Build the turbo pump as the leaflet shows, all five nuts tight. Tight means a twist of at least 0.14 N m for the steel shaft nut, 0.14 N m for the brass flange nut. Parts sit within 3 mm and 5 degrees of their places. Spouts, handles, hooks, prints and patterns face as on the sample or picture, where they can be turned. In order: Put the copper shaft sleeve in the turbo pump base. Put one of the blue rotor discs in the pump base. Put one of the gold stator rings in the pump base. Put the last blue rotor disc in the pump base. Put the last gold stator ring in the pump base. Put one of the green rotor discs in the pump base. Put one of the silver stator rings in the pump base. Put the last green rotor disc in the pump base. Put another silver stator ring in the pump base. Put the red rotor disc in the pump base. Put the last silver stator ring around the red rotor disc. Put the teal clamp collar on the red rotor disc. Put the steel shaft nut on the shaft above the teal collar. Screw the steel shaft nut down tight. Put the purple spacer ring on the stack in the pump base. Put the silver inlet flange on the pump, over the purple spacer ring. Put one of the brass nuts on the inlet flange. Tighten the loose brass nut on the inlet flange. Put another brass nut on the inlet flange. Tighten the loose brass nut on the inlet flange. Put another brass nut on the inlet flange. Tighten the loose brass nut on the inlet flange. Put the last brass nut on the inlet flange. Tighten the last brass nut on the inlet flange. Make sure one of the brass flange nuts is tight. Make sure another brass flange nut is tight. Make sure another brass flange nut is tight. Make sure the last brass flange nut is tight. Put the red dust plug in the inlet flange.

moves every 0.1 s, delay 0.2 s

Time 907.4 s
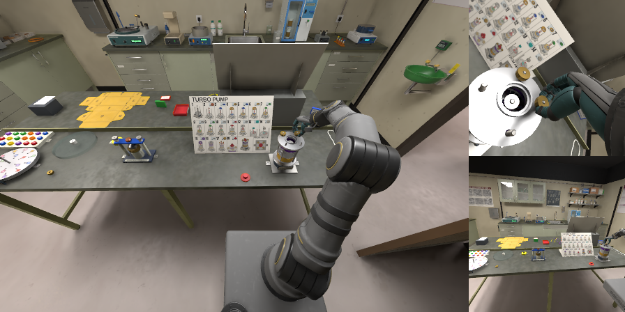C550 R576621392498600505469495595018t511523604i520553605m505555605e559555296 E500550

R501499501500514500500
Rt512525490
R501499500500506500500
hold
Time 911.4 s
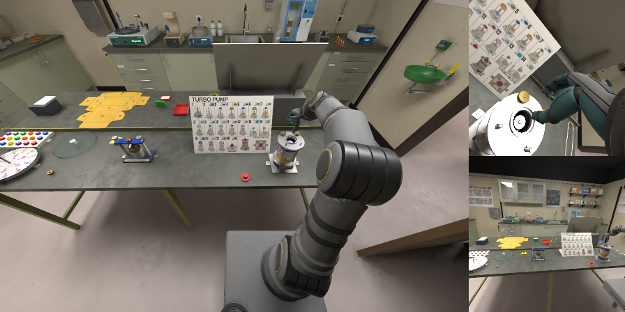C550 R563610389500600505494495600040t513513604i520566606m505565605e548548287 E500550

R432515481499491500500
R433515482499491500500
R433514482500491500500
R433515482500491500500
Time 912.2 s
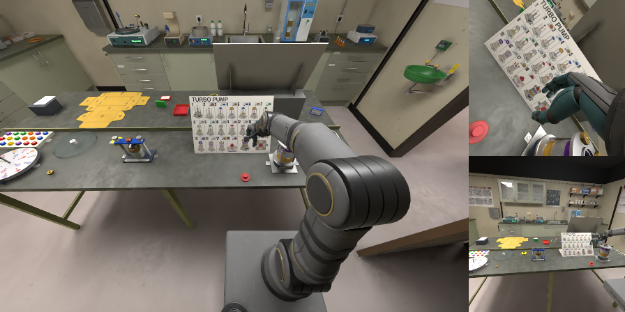C550 R519620376499600505474495596040t513513604i520566606m505565605e540545278 E500550

R432515481500491500500
R432515481500491500500
R432514482500491500500
R433514482500491501500
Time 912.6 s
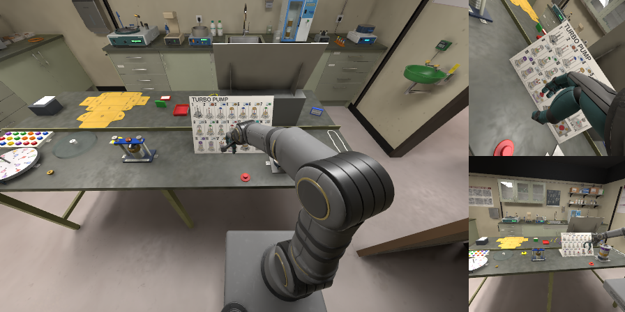C550 R496625370499600505464495593040t513513604i520566606m505565605e537546279 E500550

R433513482500491501500
R433511481500492501500
R432508481500493500500
R432505481500495500500
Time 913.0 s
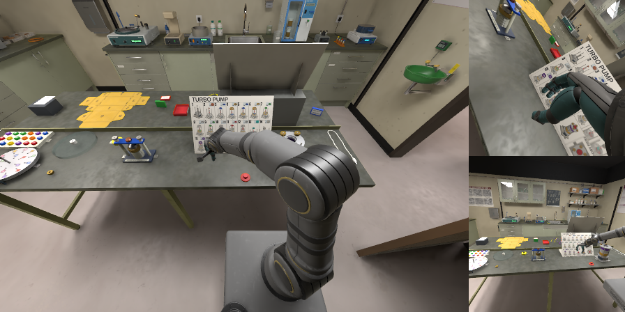C550 R474629364498600505454495589040t513513604i520566606m505565605e530548283 E500550

R432504482500496500500
R432506481
R433508481500498501500
R433509481
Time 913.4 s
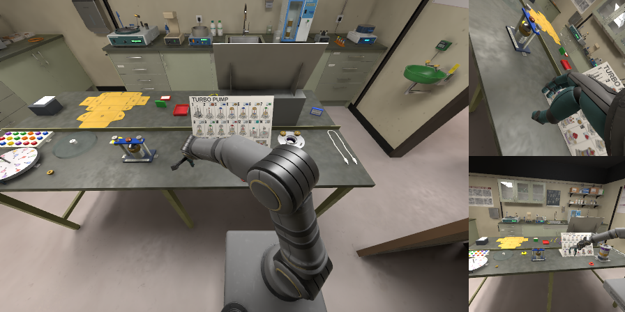C550 R451632358498600504448495586040t513513604i520566606m505565605e520552287 E500550

R435509482500498501500
R444508485
R456507488
R474504493
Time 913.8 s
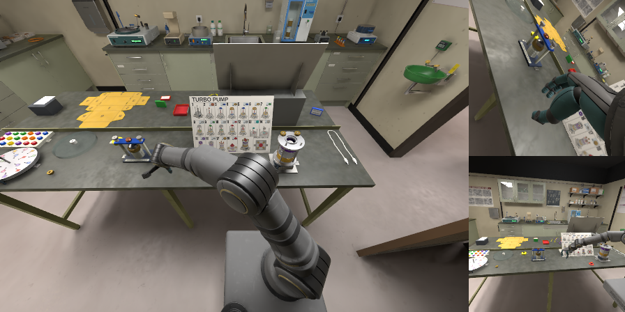C550 R428635351498600504447496585040t513513604i520566606m505565605e507560289 E500550

hold
hold
hold
R501499500
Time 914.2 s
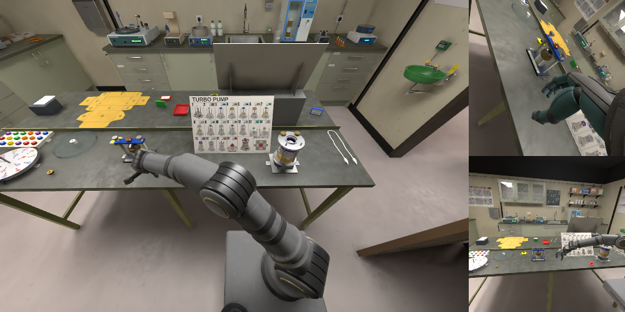C550 R417637348498600504446495584040t513513604i520566606m505565605e500567289 E500550

hold
hold
hold
R502499501
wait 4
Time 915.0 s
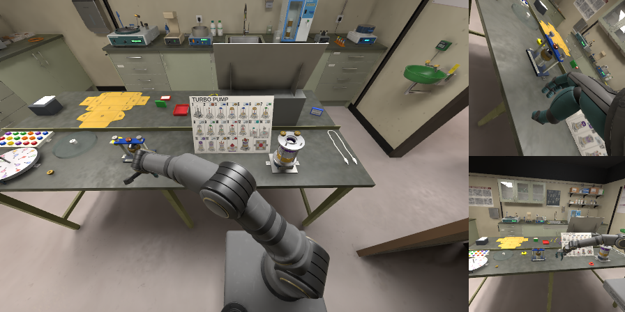C550 R417637348497600504446495584040t513513604i520566606m505565605e500566289 E500550

B500503500
B500509500
R500499501 B500516500
B501522500
B501528500
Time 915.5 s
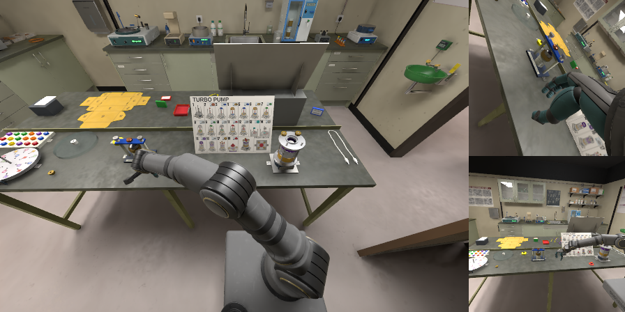C550 R416636348497600504446495584040t513513604i520566606m505565605e500567289 E500550

B501535500
B501541501
B501547501
B501552501
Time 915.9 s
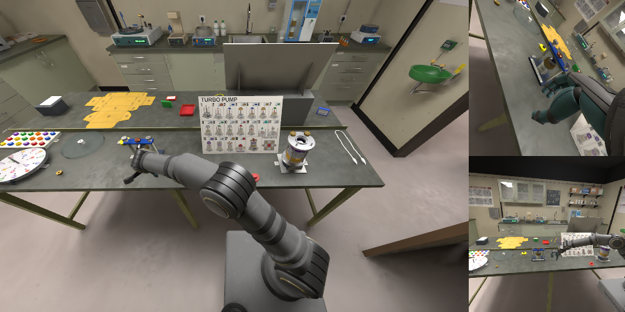C550 R416636348497600504446495584040t513513604i520566606m505565605e501567289 E500550

B502557500
B502561500
B502565500
B502569501
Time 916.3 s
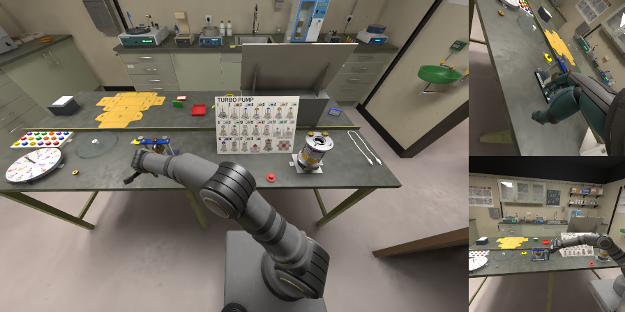C550 R416636348497600504446495584040t513513604i520566606m505565605e503567289 E500550

B502572501
B502575501
B502577500
B502579500
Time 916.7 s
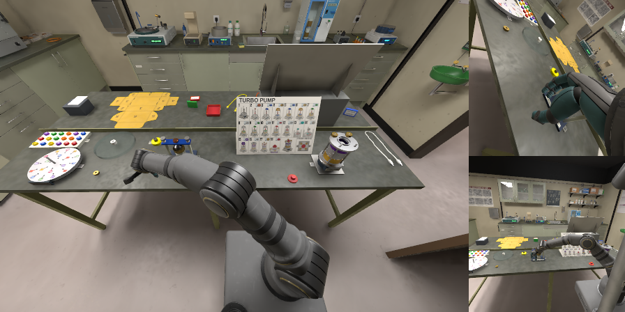C550 R417637348497600504446495584040t513513604i520566606m505565605e503567289 E500550

B502579501
B502580501
B502579501
B502579500
